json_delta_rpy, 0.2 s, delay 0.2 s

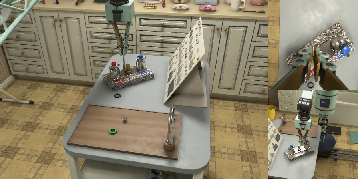R 1067 -103 147, -1 -2 -100, -1 -100 2, 4. Base. Camera -140 -466 765, 80 21 -56, 23 -97 -3

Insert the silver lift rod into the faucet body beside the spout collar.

{"arm": {"position": {"x": 0.3, "y": 0.4, "z": -4.9}, "grip": 0.00}}
